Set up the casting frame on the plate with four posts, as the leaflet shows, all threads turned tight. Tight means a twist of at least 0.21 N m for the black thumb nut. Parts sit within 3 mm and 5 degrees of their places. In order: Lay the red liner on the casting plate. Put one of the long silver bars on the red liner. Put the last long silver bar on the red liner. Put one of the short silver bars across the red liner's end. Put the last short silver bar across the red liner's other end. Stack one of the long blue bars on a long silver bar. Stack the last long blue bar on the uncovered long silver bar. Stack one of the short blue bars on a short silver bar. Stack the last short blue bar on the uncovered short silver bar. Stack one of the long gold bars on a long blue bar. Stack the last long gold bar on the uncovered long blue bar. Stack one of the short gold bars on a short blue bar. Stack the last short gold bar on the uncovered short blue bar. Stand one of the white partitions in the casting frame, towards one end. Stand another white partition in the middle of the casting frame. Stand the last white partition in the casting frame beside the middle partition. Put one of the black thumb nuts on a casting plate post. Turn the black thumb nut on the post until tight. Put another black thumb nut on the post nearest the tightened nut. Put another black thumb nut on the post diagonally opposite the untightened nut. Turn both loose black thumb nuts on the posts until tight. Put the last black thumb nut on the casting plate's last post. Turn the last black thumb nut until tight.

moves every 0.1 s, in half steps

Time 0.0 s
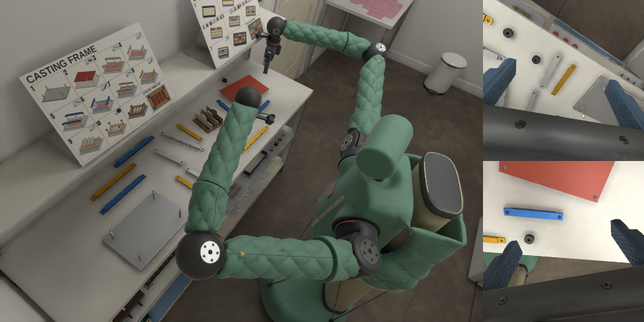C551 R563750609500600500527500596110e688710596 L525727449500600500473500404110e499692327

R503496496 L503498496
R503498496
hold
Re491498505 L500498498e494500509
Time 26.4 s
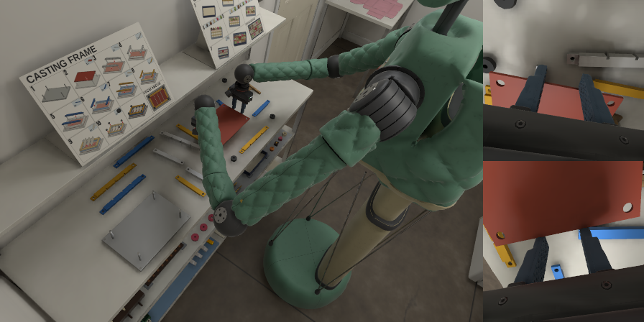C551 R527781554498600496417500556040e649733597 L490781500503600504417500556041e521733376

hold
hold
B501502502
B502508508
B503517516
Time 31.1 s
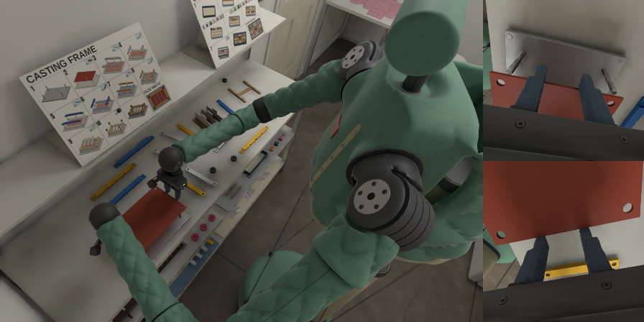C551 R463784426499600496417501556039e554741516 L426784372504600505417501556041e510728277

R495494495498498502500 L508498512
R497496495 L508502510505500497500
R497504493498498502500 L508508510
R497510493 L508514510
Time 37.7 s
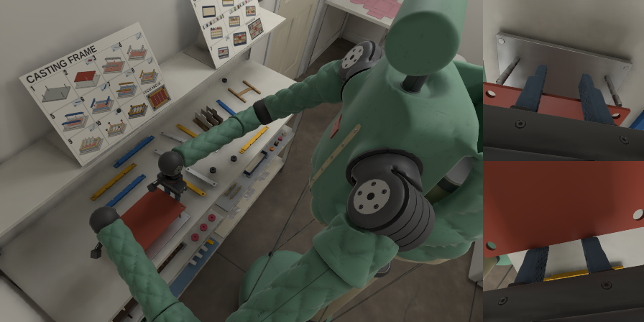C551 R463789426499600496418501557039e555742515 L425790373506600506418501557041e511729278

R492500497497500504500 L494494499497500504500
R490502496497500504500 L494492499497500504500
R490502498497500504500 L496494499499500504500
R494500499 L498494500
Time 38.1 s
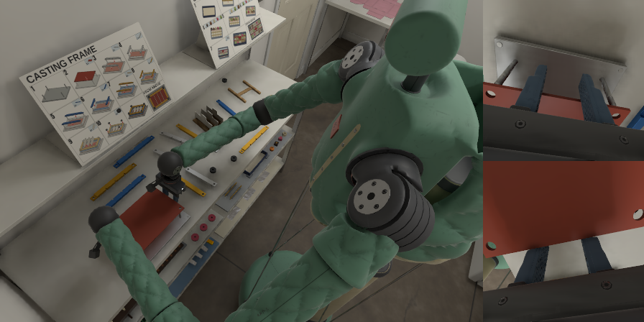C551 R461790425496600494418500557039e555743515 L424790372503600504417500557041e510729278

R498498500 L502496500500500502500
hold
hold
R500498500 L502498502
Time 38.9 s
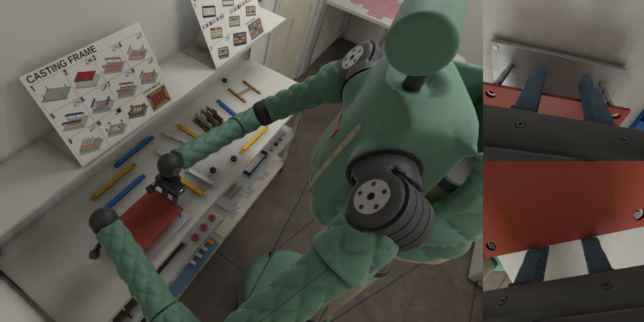C551 R460793425496600494418500557039e556743514 L423792372503600504417500556041e510729279

R502516500 L504514501
R502516500 L504516503
R502514500 L504516503
R500510500 L504512503
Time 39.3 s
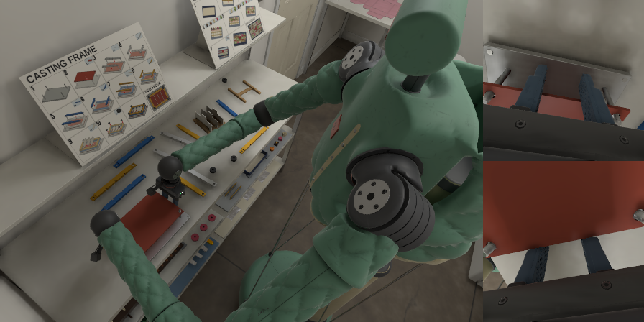C551 R461797425496600494418500557039e557744514 L423796372503600504417500556041e511730280

R500508500 L504506503
hold
L504498503
hold
hold
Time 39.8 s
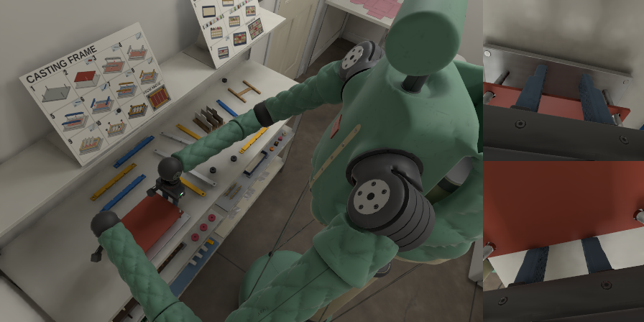C551 R461798425496600494418500557039e557744513 L423797372503600504417500556041e511730280

R500498500 L504500503
R500502500 L504502503
R500506500 L504504503
R502506500 L504506503
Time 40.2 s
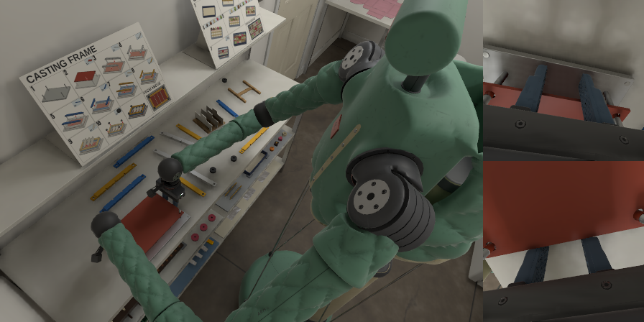C551 R460799425496600494418500557039e557744513 L423798372503600504417500556041e511731280

R502504500 L504506503
R500502500 L504504503
R500500500 L502500500
hold
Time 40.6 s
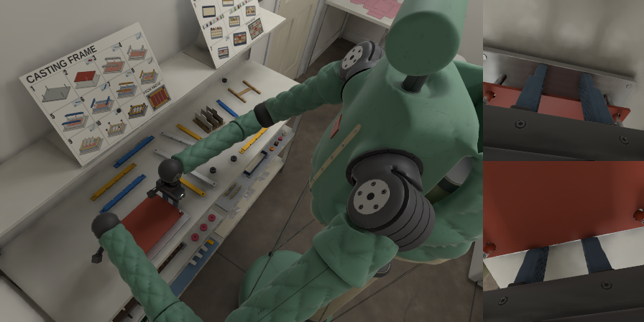C551 R460800425496600494418500557039e557744513 L423799372503600504417500556041e511731280

R502496502 L502498500
hold
R504496503 L500496498
hold
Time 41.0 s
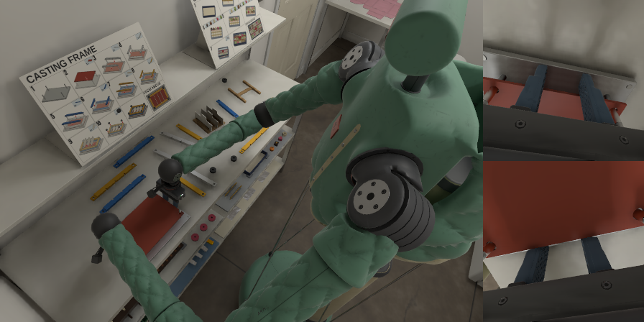C551 R461800425496600494418500557039e557744513 L423799372503600504417500556041e512731280

hold
R502498502
R504498503
hold
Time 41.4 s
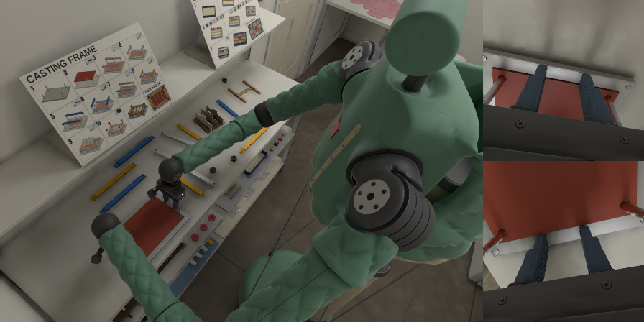C551 R461800425496600494418500557039e558744513 L423799371503600504418500557041e511731280

L500498498
hold
R502498502
hold
R504496503 L502496500
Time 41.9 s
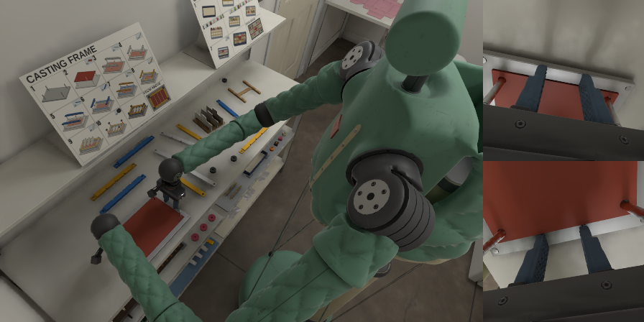C551 R461800425496600494418500557039e558744513 L423800371503600504417500556041e512731280

R504496503
R504498503 L500496498
R504498503
R505498505 L500496498
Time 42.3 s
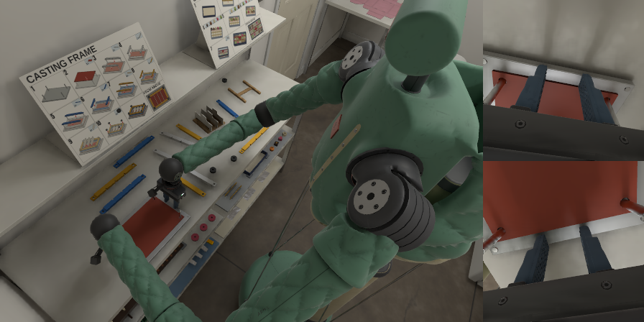C551 R461800426496600494418500557039e558744514 L423799371503600504417500556041e511731280

R505496507 L499498496
R507496507 L497498493
R507498505 L499496496
L500496498
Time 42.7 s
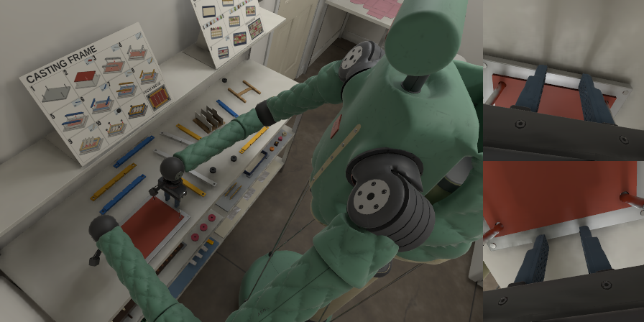C551 R462800427496600494418500557039e559744515 L422800370503600504417500556041e511730280

R504498503
hold
L502496500
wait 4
R502498502 L501496504
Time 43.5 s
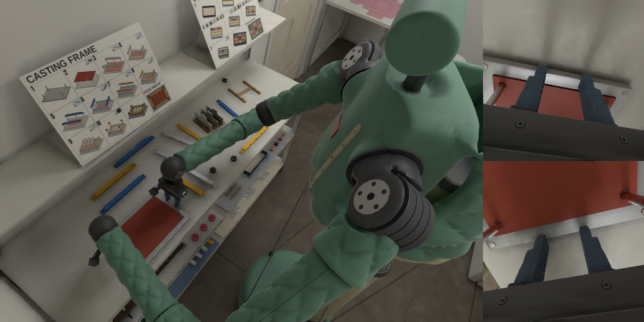C551 R462800427496600494418500557039e559744515 L422799369503600504417500557041e511730279

hold
hold
hold
R502492500 L504492501
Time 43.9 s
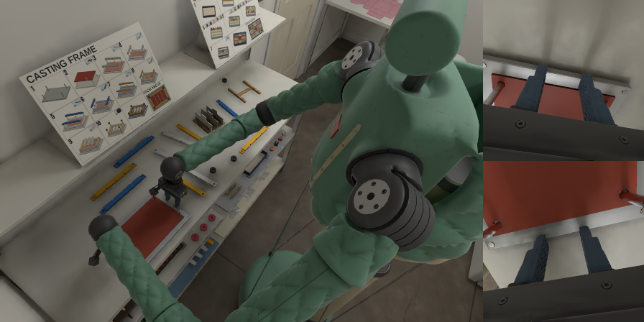C551 R462800428496600494418500557039e559744515 L422799370503600504417500557041e511730280

R502484500 L504486501
R504470503502500500500 L502474500498500500500
R505458507502500498500 L500462498498500502500
R504448513505504497500 L497450493497498504500
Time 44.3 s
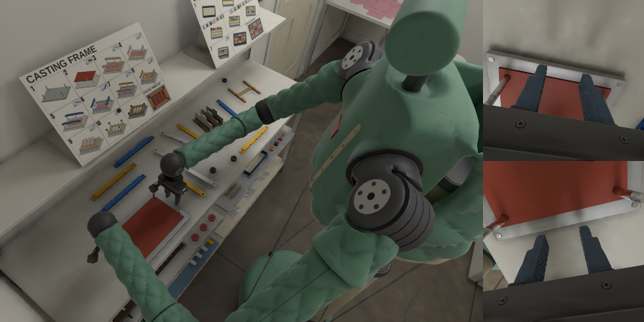C551 R463794428497600495418500557039e558743516 L421794369502600503417500556041e510729279

R506444525505508495500 L495442491495496503500
R506454546505518497500 L489438482496492501500
R509472566505528497503 L485442471498488502504
R512496585502538498500 L482456464498486502500
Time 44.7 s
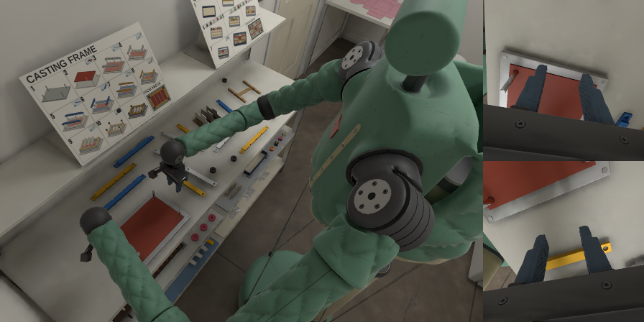C551 R464786439499600499428500570039e560741521 L418782364500600501414499550041e509725275

R510512605500548500504 L482468464498486502505
R508524617500554500500 L486480473498488500500
R509528625500558500500 L490488478500490500500
R507524623498558502500 L496494489500494500500
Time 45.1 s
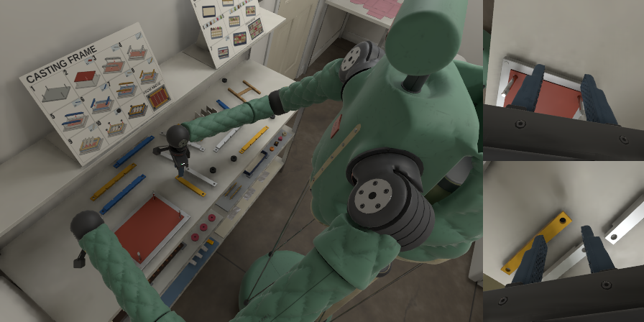C551 R465791465499600499463501593043e573740530 L415778358500600500410499543046e508723272

R506522627498560502500
R503516624500556500503
R501512624500556498500
R497506621500554498500
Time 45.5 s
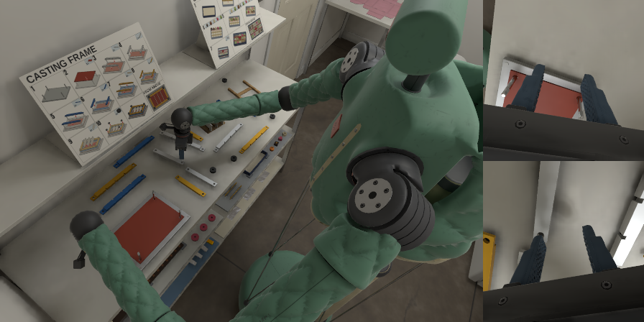C551 R465795493499600498506502600046e585739537 L415778358500600500410500543046e509723272

R494506615500550498500
R493504598502542498500
R492504580502532498500
R495502552502522500500
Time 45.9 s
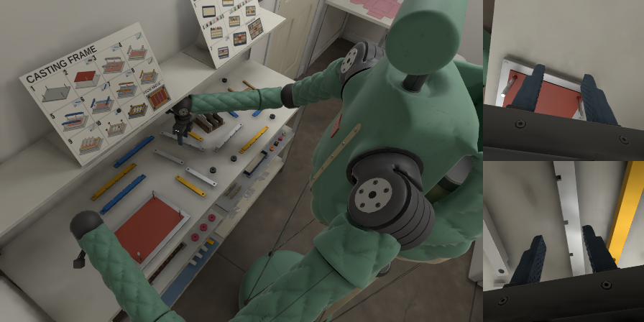C551 R464797511500600499532502595046e588738539 L415778359500600500410500543046e508723272

R496500532502514500500
R500498514
hold
hold
hold
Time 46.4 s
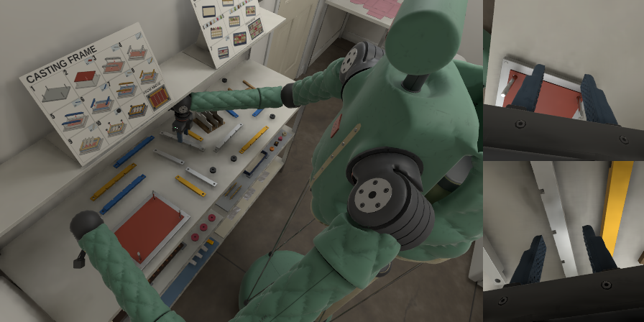C551 R463797516500600499538501593046e589737540 L415778359500600500410500543046e508723272

hold
L500498498
R501496496 L501498496
hold
R501496496
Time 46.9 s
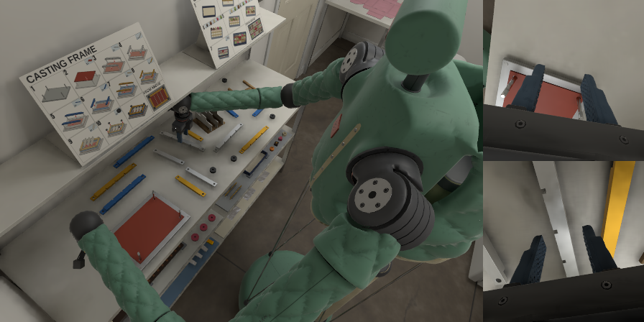C551 R463797515500600499538501593046e588737540 L415778358500600500410500543046e508723272

hold
hold
R500502500500502500495
R498508500500502500492
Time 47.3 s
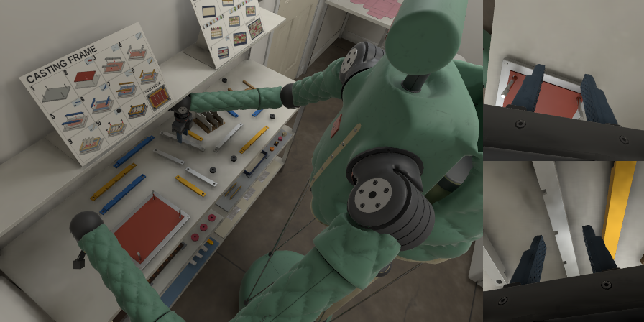C551 R463798515500600499538501592046e588738539 L415778358500600500410500543046e509723272

R496516497
R498522498502500500500
R500520498
R502512498
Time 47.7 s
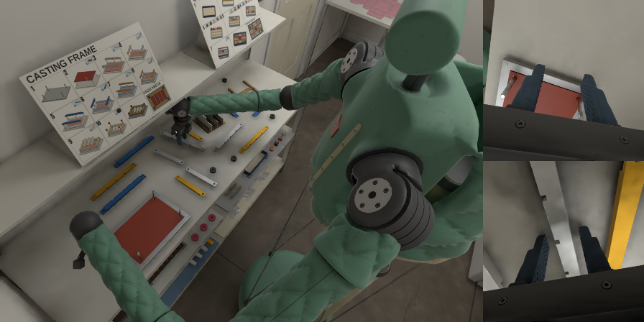C551 R462803515500600500538500592038e587739538 L415778358500600500410500543046e508723272

R502504498
hold
hold
R502496500500500500462
hold
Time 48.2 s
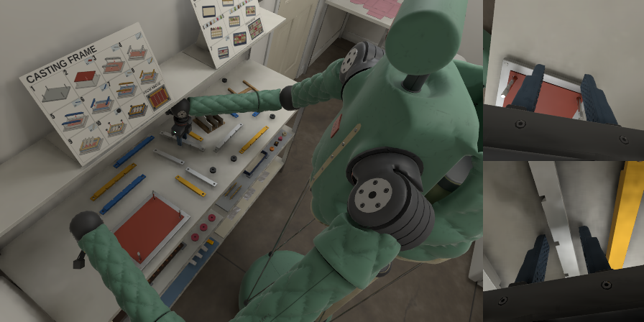C551 R462803515500600500538500592038e587739537 L415778358500600500410500543046e509723272

hold
R500496498
hold
hold
R502496498
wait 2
R502492498
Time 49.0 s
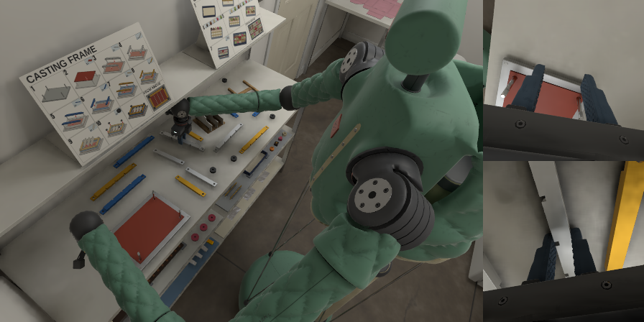C551 R462803515500600500538500592020e587739537 L415778358500600500410500543046e509723272

R503486496
R502478488500496500500
R501474474500492500500
R500472451502486498500
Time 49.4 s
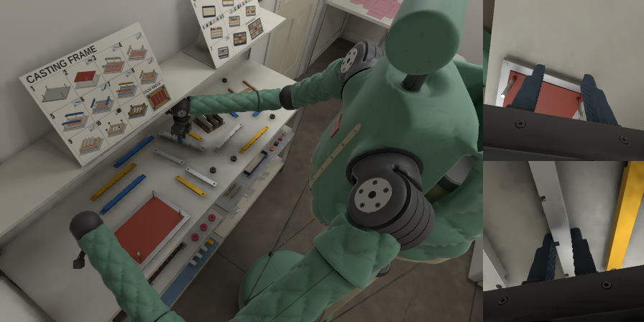C551 R462800513500600500536500593020e587739538 L415778358500600500410500543046e509723272

R500472429502478498500
R498476406502470498500
R495482389502464500500
R489482378502460500500
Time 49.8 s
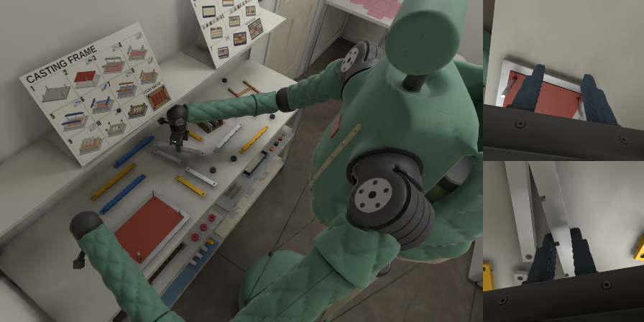C551 R461796494500600502515498599020e581740534 L415778358500600500410500543046e509723272

R485480378502460502500
R478474380500460502500
R472466381500458502500
R463458384500456502500e414494455
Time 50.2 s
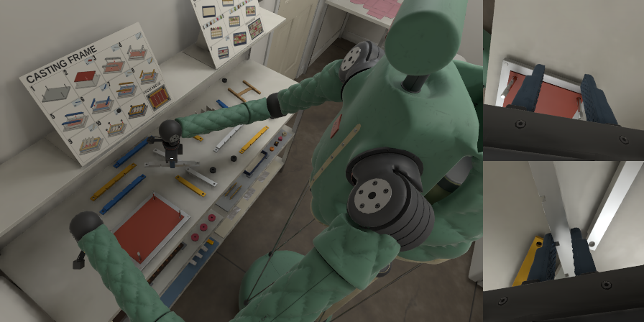C551 R456791468498600503484497599020e569742526 L415778358500600500410500543046e509723272

R459454385500456502500
R454454389500458500500
R454460392498458500500
R450468392498458500500
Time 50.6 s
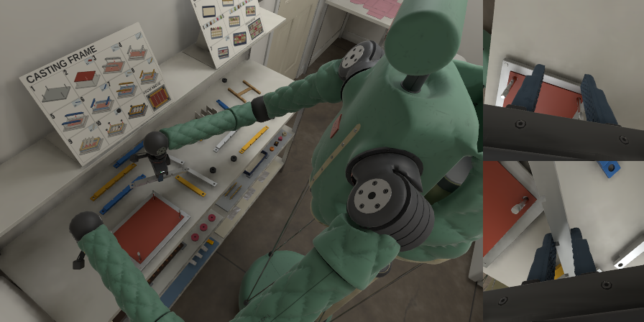C551 R446782443497600502453497588020e551740515 L415779358500600500410500543046e509723272

R447478393498458498500
R446490393498456498500
R448500400498460498500
R458506416498466498500
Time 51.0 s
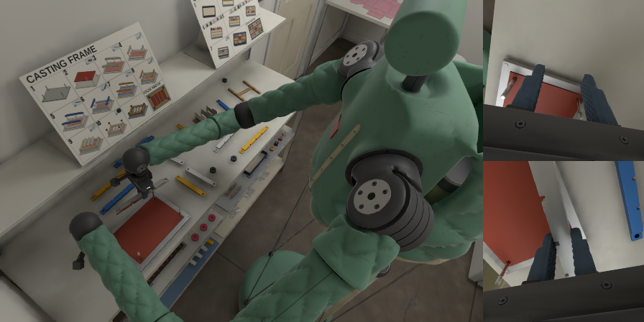C551 R434781419499600501427499569020e533736499 L415779358500600500410500543046e509723272

R467506435498474500500
R475502455498482500500
R488500474500488500500
R496498489
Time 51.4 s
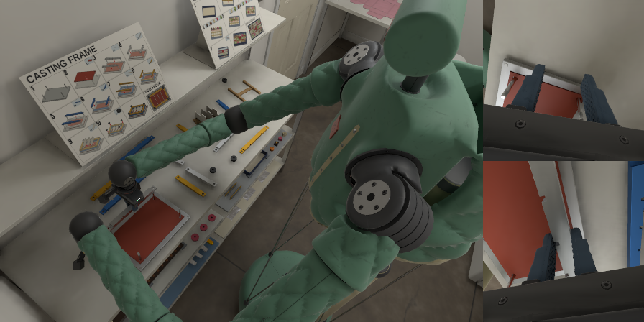C551 R428782409501600500418500557020e525733490 L415779358500600500410500543046e509723272

hold
R502496502
hold
hold
hold
